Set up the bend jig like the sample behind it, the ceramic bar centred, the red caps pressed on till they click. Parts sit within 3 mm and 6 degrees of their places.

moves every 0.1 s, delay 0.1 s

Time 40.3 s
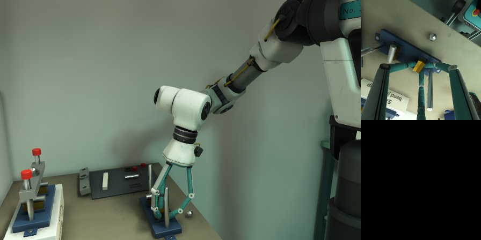C512 R489596408474596493533503406023t500478700i513509698m488509698e538531497

Rt500497500i505502500m497501500
Rt500499500
Ri504502500
hold
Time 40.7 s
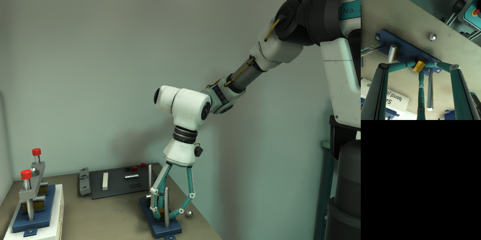C512 R489595408474596493533503406029t500475700i517511697m484511698e538531497

Ri503501501
Ri503501501
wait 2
R502487499
R501473499t500499500i504502502m497501500
R497454502500500499500i503501501m495502500
R492443506501500497500i502501501m495502501
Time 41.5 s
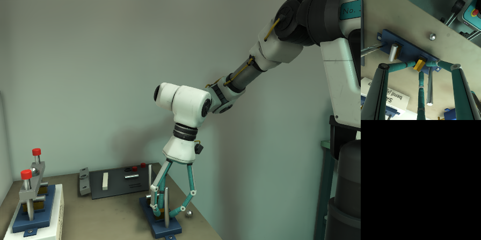C512 R489592408474596493533503406032t500475700i520512698m484511698e537530497

R480442515502500498500m496501501
R470449524503500501500
R460466534503500505500i501500500
R454482541503500507500
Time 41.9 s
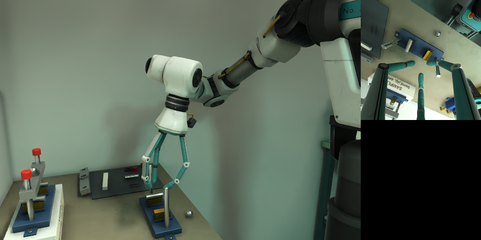C512 R484574413475597495533503406037t500475700i522513699m479512699e531523498

R453495547504500506500
R454501551505500504500
R461505557505500503500
R469505561505500502500
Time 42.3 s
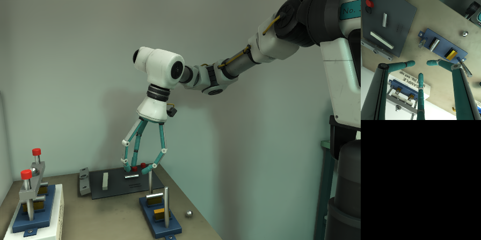C512 R468571428469595499533509406038t500475700i522513699m478512699e532513506

R479506566505501501500
R487506568505501499500e515432529
R493509569503500494500e511429523
R495513567501500488500e506441515
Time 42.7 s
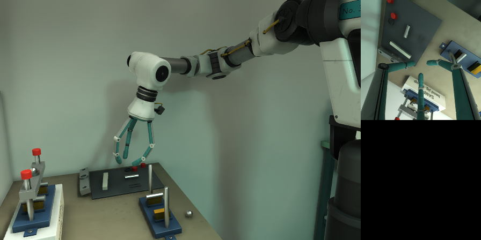C512 R458573450469595504532515407038t500475700i522513699m478512699e538497515

R495524560497500481500e502490503
R494533550494500478500e499533493
R497537531494500482500e498552488
R500533515496499489500e497543488
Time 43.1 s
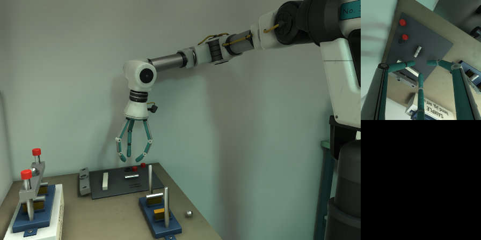C512 R457581471487599503535507406038t500475700i522513699m478512699e539488518

R502521504
R502510500500500498500
R502502499
hold
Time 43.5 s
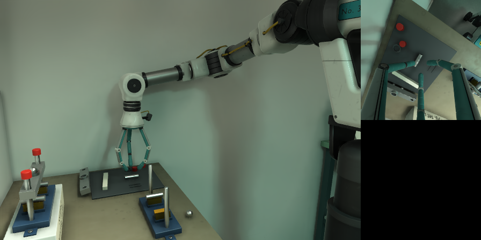C512 R458590475497600499536500407038t500475700i522513699m478512699e538499515

hold
R500506502500502501500
R499514504500503501500
R499521504500504500500
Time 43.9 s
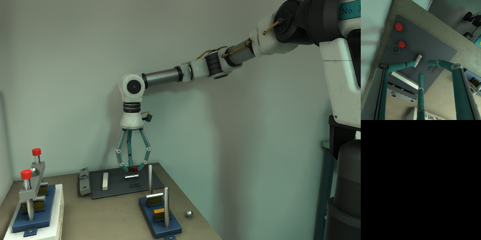C512 R457591475497600499534500406038t500475700i522513699m478512699e538499515

R500522502
R501520500
R501516500
R501510499
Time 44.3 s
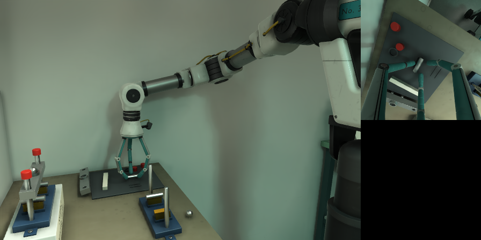C512 R457600476498600499532500405038t500475700i522513699m478512699e538505513

R501504499
Rt500503500i498499501m502499500
Rt500505500i497499501m504498500
Rt500505500
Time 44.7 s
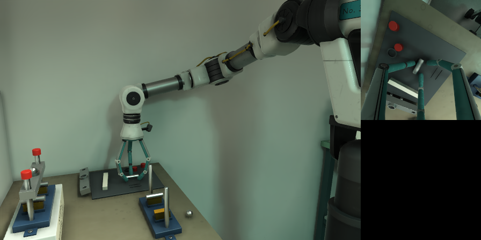C512 R457600476497600499532500405035t500477700i522512699m480512699e538505513

Rt500501500i496498500m504498500
Rt500499500m504498500
Ri496498500m504498500
Ri496498500m504498500
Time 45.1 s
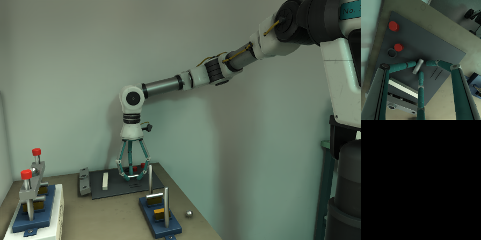C512 R457600476498600499532500405030t500477700i520511699m484509699e538506512

Rm504497500
Ri496498501m504497500
Rm504497500
Ri497498501m504498500
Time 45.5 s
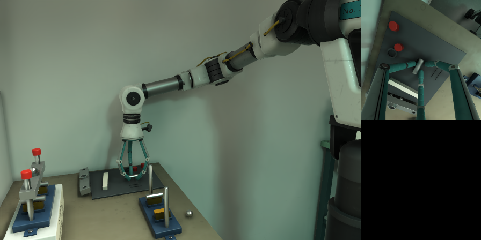C512 R457600476497600499532500405023t500477700i516509699m490506699e538505512

Ri496498500m504498500
Ri496498500m504498500
Ri496498500m504498500
Ri496498500m504497500
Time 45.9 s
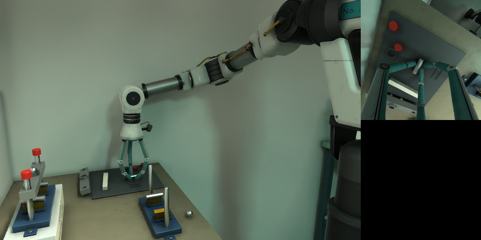C512 R457600476497600499532500405017t500477700i512507699m494504700e538506512

Ri496498500m504497500
hold
Ri496498501
hold
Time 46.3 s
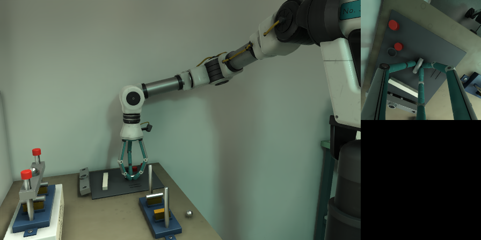C512 R457600476497600499532500405014t500476700i509505699m495504700e538506512

Ri496498500
Ri495497500
Rt500508498i491495497m510494496
Ri491495496m511493495
Rt500509498i491495496m512493495
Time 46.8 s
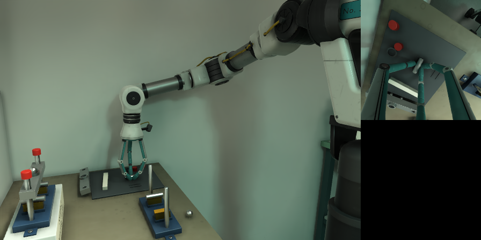C512 R457600476497600499532500405010t500477700i505503700m495503700e538505513

Rt500508498i490494495m513492494
Rt500508498i489493495m514491494
Rt500509497i487492494m515490493
Rt500510497i486492493m516489492
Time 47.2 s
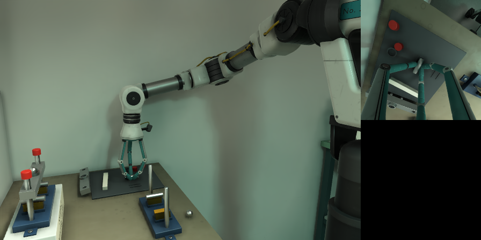C512 R457600476497600499532500405008t500480699i505503699m496503700e538505513

Rt500511497i485491493m518489492
R502500501t500512497i484490492m519488491
R502497501t500513496i482489491m520487490
R502490500501500501500t500514496i481488490m522486489
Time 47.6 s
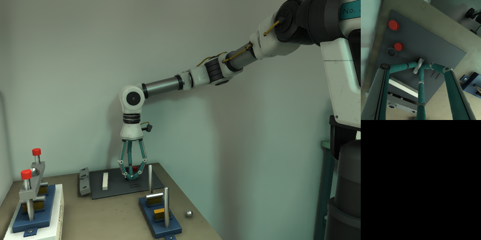C512 R457600476497600499532500405007t500481698i504503699m496503700e538505513

R503479500501500502500t500515495i480488489m523486488
R503466499503500506500t500516495i479487489m524485488
R504456496505500511500t500517495i477487488m525485487
R504451492507500516500
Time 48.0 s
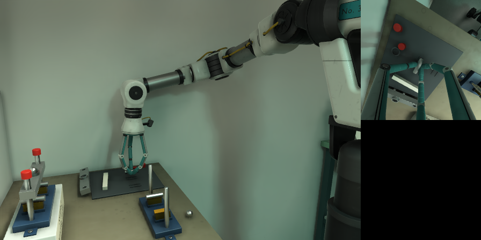C512 R457594477493600501531503405006t500481698i504502699m497503700e539500515

R505450483507500518500e490401507
R506452475506500517500
R506459470503500513500
R505471468500499508500
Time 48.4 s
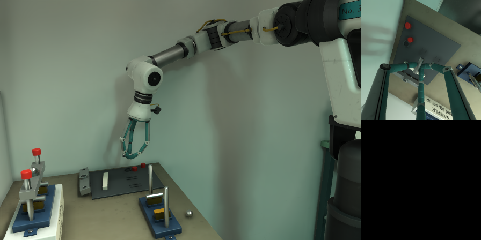C512 R456577472473596509529517406006t500481698i504502699m497503699e537471518

R503480466
R502487466497499501500
R502494461497500500500e511596498
R502500455496500500500e504596487
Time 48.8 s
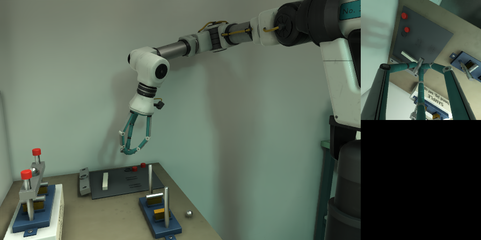C512 R457571461468595507529517406006t500481698i504502699m497503699e537473519

R505506444496499500500
R510510439496499500500
R518512438496499500500
R526512440496499500500
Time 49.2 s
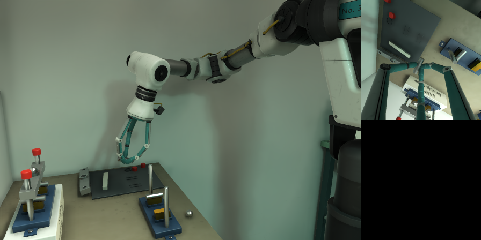C512 R460574440469595502530512405006t500481698i504502699m497503699e536508510

R533512444496499500500
R539512449496500499500
R543513452497500493500
R545514455498500486500
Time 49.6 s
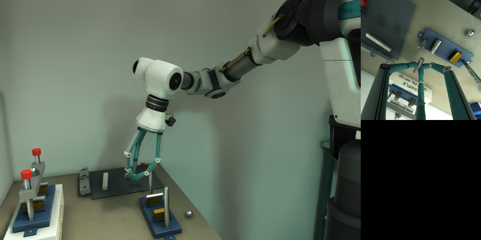C512 R470578424470595498530508405006t500481698i504502699m497503699e534517504

R542516458500500480500
R539520462501499479500
R531522470502499483500e487520472
R521523481502500489500
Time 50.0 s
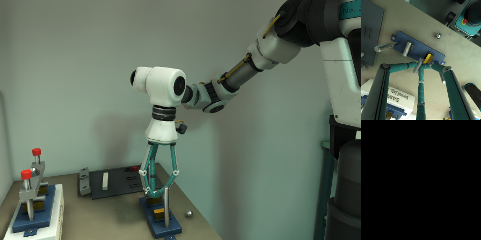C512 R487586410492600498532501405006t500481698i504502699m497503699e529531490

R512517490
R506510496
hold
hold
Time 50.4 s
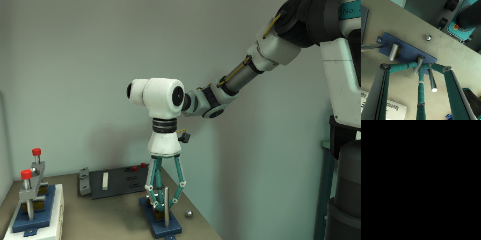C512 R489590407497600499531500405006t500481698i504502699m497503699e529533487

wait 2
R502500500
R502501501499500501500
R502503501
R501503500t500513496i482490492m519489491
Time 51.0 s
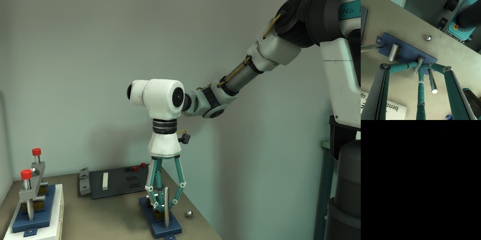C512 R490591408497600499532500405006t500481698i504502699m497503699e530533488

R501502499t500504499i494497498m506496498
R501501499t500499500i501500500m499500500
Rt500499500i501501500m499501500
Rt500499500i501501500m498501500
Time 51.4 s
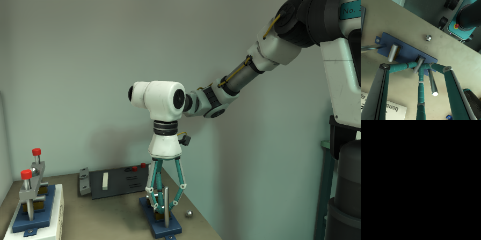C512 R490592408496600498531499405008t500479699i505503699m496503700e530533488

Rt500499500i502501500m498501500
Rt500495500i507504500m493504500
Rt500492500i515509500m486508500
Rt500495501i517510501m482510500
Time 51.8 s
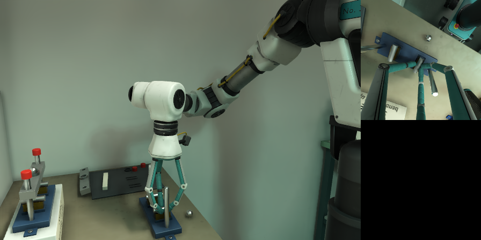C512 R490592408496600498531499405013t500477699i507504699m494504699e530533488

Rt500499501i510506501m489506500
Rt500502500i501501500m497501500
Rt500503500i497499500m502498500
Rt500504500
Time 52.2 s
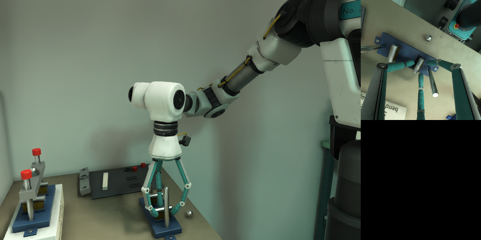C512 R490592408496600498531500405038t500473699i521512700m479512699e530533488

Rt500504500
Rt500503500m501500500
hold
hold
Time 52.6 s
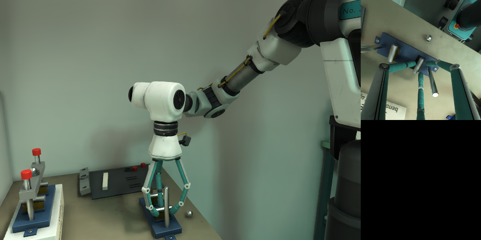C512 R490592408496600498532500405032t500477699i519511699m481511699e530533488

hold
R501487500
R498475501501499501500t500497500i502501500m497501500
R485467508500494507500
R471467515500487513500i502501500m498501500
R458474524501480519500
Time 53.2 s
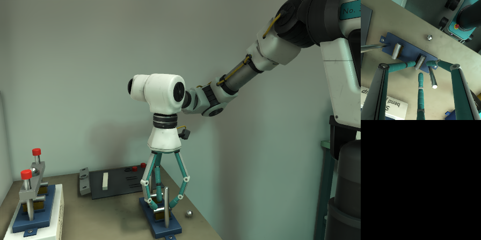C512 R488586408494600498533500406036t500475699i521512700m479512699e528531489

R451483528503475522500
R446489531506471519500
R444492534510468513500
R445494538513466507500
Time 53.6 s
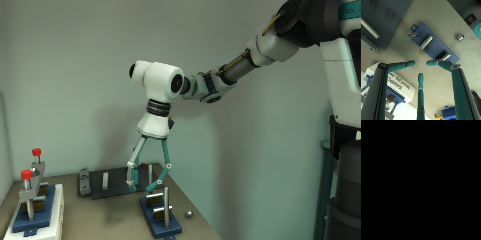C512 R471579417473596496555513418037t500475699i522513700m478512699e529519499

R448494543515465504500
R454494549516464503500
R461494554517464502500
R468494558517464501500
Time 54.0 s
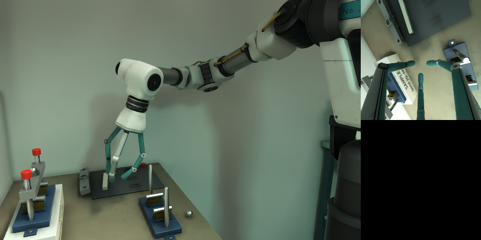C512 R452578431468595500582527449037t500475699i522513700m478512699e527510504

R472495561516465499500
R475498564513467494500
R477504564510469488500
R479516557505473483500
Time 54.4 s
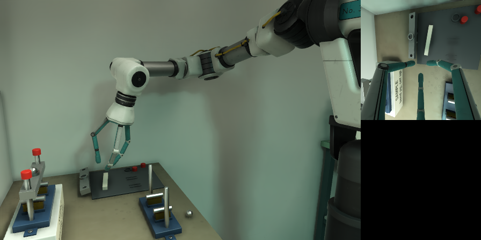C512 R440577455470595504595530496037t500475699i522513700m478512699e529498510

R482527547502477482500
R489532530500483487500
R496529516500489493500
R501518505500494497500
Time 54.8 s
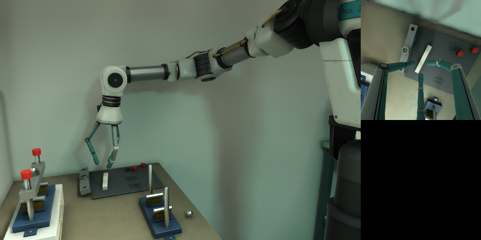C512 R435586469488599501597512521037t500475699i522513700m478512699e525503505

R502508501
hold
hold
hold
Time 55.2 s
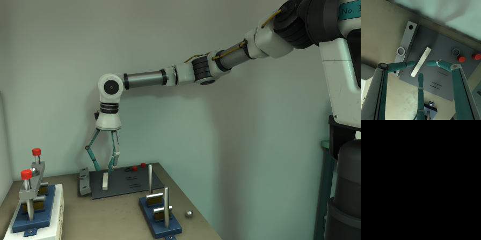C512 R436590470490599500596510525037t500475699i522513700m478512699e525504505

hold
R501506499
R501514500
R501520500
R501521500
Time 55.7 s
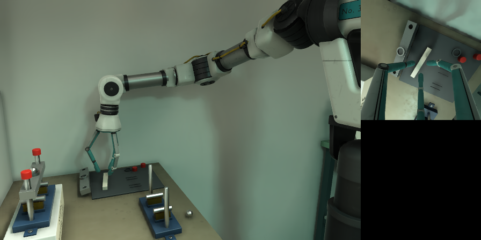C512 R436592470490599501596510525037t500475699i522513700m478512699e525505504

R501519499
R502516499
R502510499
hold
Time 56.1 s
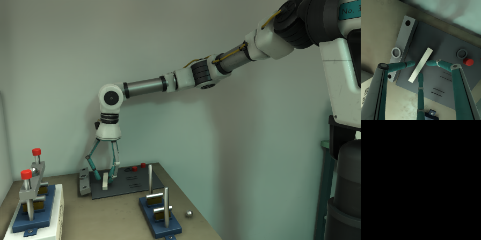C512 R435599470490599500596510525037t500475699i522513700m478512699e525508503

hold
Rt500503500i498498500m501500501
Rt500508500i493496500m506497501
Rt500512500i490494500m509495501
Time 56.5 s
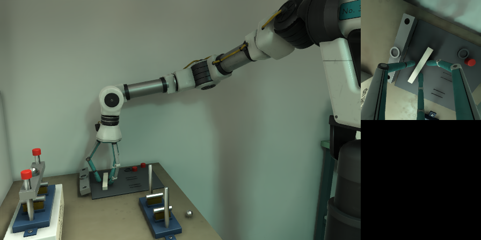C512 R436600470490599500596510525036t500475699i521512700m479512699e525509502

Rt500511500i491495500m510495500
Rt500499500i495497500m504498500
Ri496497499m505497500
Rt500505498m502498499
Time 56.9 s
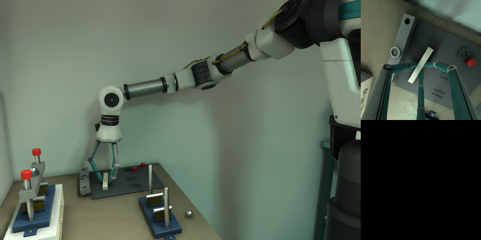C512 R436600470490599500596510525021t500483700i514509700m486509700e525509502

Rt500511498i492495497m507496498
hold
hold
hold
R504488498501500501500m504495498
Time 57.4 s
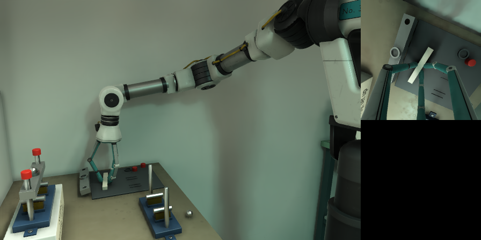C512 R435600470489599500596510525016t500484700i510508699m489508699e525509502

R509476495502500503500
R520463484503500509500i496493498
R533457473504499514500
R543457462504498516500
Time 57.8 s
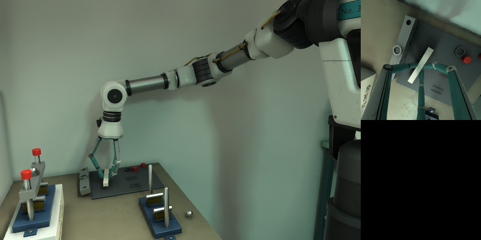C512 R438593468483599503596515525016t500484700i510508699m489508699e529501509

R549460456503497515500i495495497m504496498
R550464453501497509500
R550465453499497504500
R548466454498497500500
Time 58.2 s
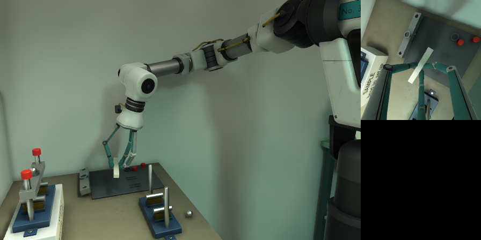C512 R451581456468595506592529528016t500484700i509509699m489509699e533491515

R547466455498497498500
R547466455497496497500
R547466455497496495500
R547471454497496490500
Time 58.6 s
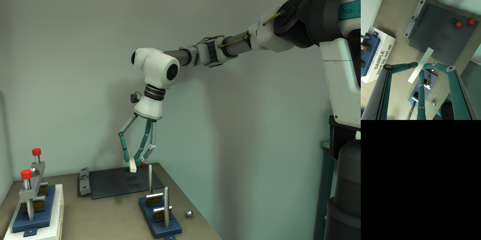C512 R467570441468595503590530531015t500484700i509509698m490509699e533488515

R545480454498497486500i496494498
R538504457499497486500
R530528463500497489500
R519548474501498492500
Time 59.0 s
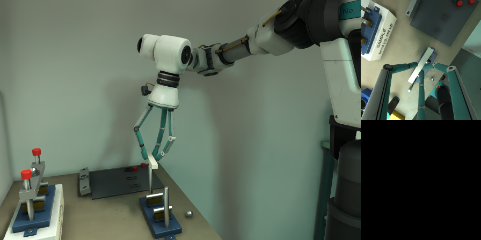C512 R482564426480598499592519533015t500484700i509509698m490509699e528499509

R510556484501498494500
R503551492501499496500
R500540497501499497500
R499523498
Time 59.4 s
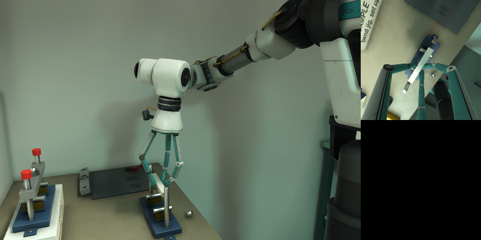C512 R487581419489599500593511536015t500484700i509509698m490509699e526511502

R500510499
Ri497493499m503495499
hold
hold
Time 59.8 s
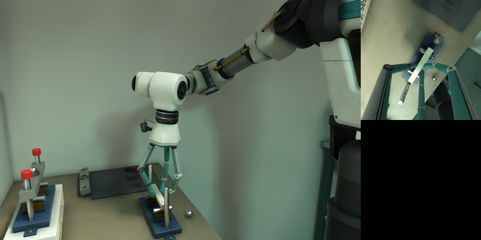C512 R487587419490600500593509536015t500484700i509509699m490509699e527514501

Ri496494498
R501499500500500501500
R501500501499501502500
R501502501
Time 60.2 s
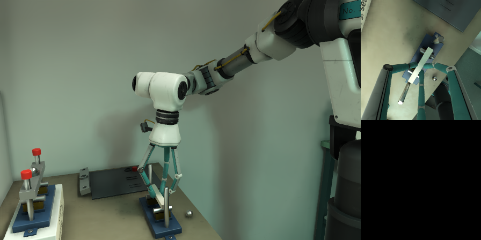C512 R487587419489599500593510536015t500484700i509508699m490509699e527514501

R501503500
R501503500t500507497i497495498m502496498
Rt500501498i502498499m498499499
Rt500495499i508502500m492502500
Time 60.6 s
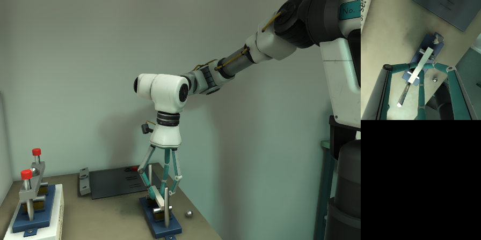C512 R486588419488599499593511535016t500484700i509509699m490509699e528513502

Rt500494500i510503501m491503501
Rt500494501i510503501m491503502
Rt500497500i504502500m496501501
Rt500499500m499500500
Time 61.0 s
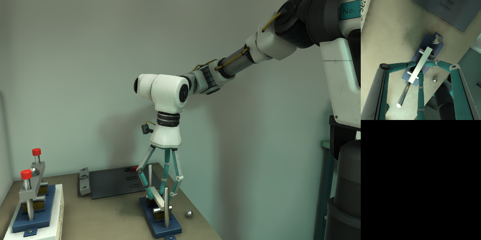C512 R486589419488599499593511535033t500477700i520512699m480511699e528513502

Rt500501500
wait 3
R502487499
R500474499t500497500i502501500m498502500
R490460501t500491500i507504500m493504500
R477454504500500502500t500488500i510506500m490506500
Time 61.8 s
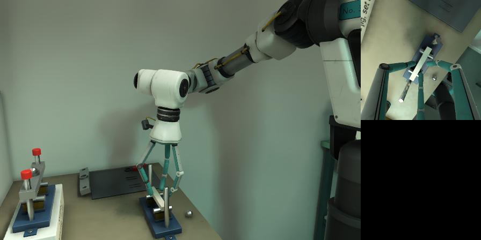C512 R486584419488599499593511535036t500475700i521512699m479512699e527512502

R461462508500500507500
R449476512500499513500
R442491516500500516500
R439500518500499516500
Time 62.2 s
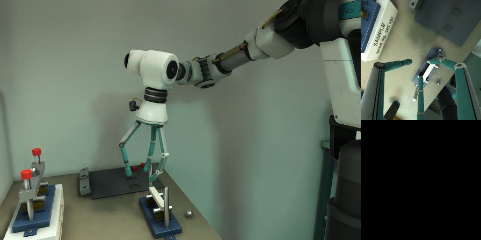C512 R472573422479598499591519536057t500465700i530518699m470518699e525508503

R438505521500500512500
R438507526501500507500
R441507533502500504500
R445508539503500503500
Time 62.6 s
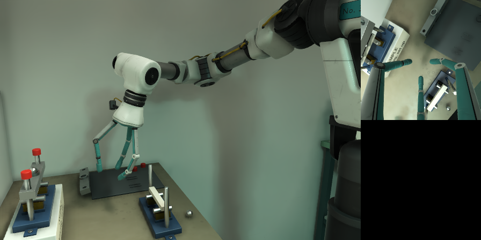C512 R450574430468595499588530536058t500465700i530518699m470518699e524506503

R451508545504500503500
R455508550504500501500
R457508554507501493500
R458509555510501483500
